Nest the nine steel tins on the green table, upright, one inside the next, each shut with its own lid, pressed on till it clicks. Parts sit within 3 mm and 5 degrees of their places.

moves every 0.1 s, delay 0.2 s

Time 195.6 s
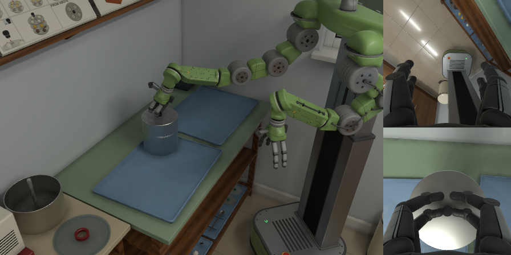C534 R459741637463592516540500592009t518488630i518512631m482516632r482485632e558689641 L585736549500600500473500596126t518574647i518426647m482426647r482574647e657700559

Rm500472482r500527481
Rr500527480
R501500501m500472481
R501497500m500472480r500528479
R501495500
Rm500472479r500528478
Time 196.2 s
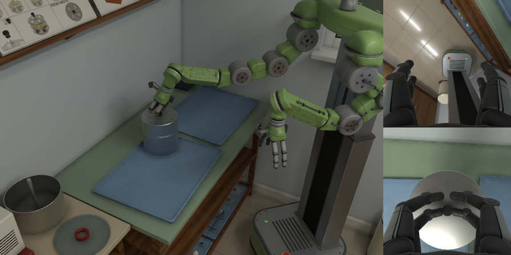C534 R459740637463591517540500592009t518488630i518512631m482515633r482485633e558689641 L585736549500600500473500596126t518574647i518426647m482426647r482574647e657700559

Rr500528477
Rm500472478
Rr500528476
R501496501t500504500i500495500m500488493r500512493
R501498501m500494496r500506496
R501499501t500504500i500495500m500496497r500504497
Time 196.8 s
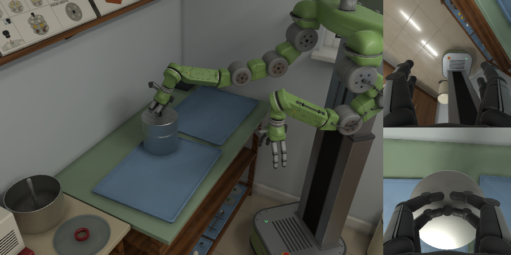C534 R459740637463591517540500592008t518488630i518512631m482515633r482485633e558690641 L585736549500600500473500596126t518574647i518426647m482426647r482574647e657700559

Rt500503501i500495500m500496498
Rt500503500m500497498r500503498
Rt500501500i500499500
Rt500500498i500497497m500494496r500506496
Rt500499499i500499498m500495497r500505497
R501499500499501500500t500493500i500506499m500501498r500500498
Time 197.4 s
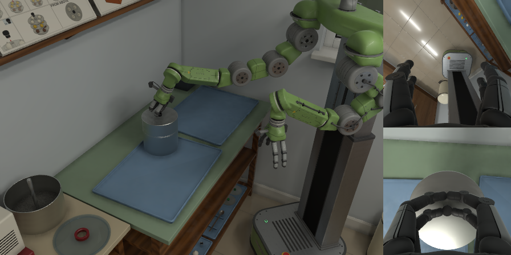C534 R459740637463591517540500591000t518493630i518506631m482515632r482484632e558689641 L585736549500600500473500596126t518574647i518426647m482426647r482574647e657700559

Rt500486500i500515500m500507498r500494498
Rt500485501i500517501m500508499r500492499
Rm500507500
R502499500i500506500
Rt500499500
Rt500500499
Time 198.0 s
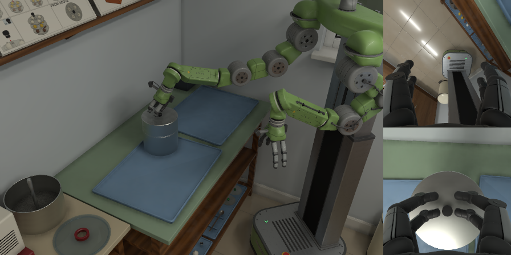C534 R459740637463591516541501591031t518476631i518523631m482523631r482477631e558689641 L585736549500600500473500596126t518574647i518426647m482426647r482574647e657700559

Rt500498499i500503500m500503500r500497500
R501497500t500494500i500507500m500507500r500493500
R501491500
R502482500
R505472500
R511462501
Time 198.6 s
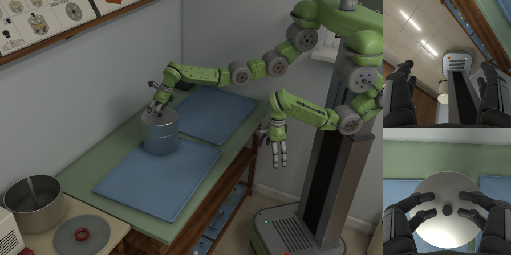C534 R459738637463591516541501591043t518470631i518530631m482529631r482471631e558688641 L585736549500600500473500596126t518574647i518426647m482426647r482574647e657700559

R519457502
R527457503
R531463503
R529468503
R523476503
